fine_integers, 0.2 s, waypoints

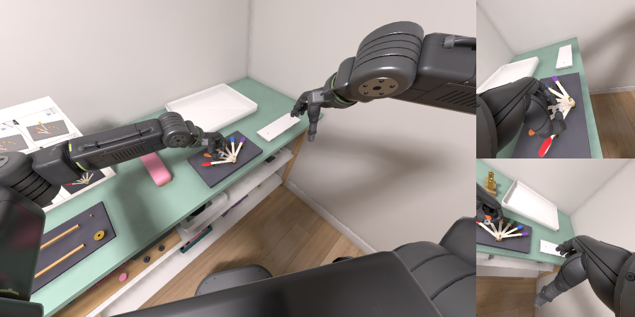R 421 -239 1074, 0 0 -100, 100 0 0, 81, tips 13 -10 103, 18 89 104, 3 90 105, -11 90 102, -24 88 86. L 504 -26 912, -19 -28 -94, -84 55 0, 8, tips 15 -24 91, 16 -51 91, 6 -38 53, -8 -36 47, -18 -35 43. Base. Camera 129 -15 1335, 62 -12 -77, -18 -98 0
42066,-23901,107398,-22216,-22198,16,8060,1255,-1035,10329,1775,8899,10427,331,8962,10528,-1054,8990,10218,-2366,8784,8576,50362,-2579,91161,13479,-24835,2343,753,1451,-2423,9106,1551,-5053,9148,571,-3819,5308,-850,-3576,4681,-1834,-3510,4282,0,0,0

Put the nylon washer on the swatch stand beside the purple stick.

42050,-23853,107416,-22216,-22204,-10,8060,1252,-1034,10329,1776,8898,10428,329,8961,10528,-1056,8989,10218,-2367,8783,8577,51516,-7272,88361,13099,-25108,2314,0,1480,-3220,8699,1591,-4249,8836,575,-3747,5392,-864,-3592,4664,-1803,-3512,4275,-5,3,-1
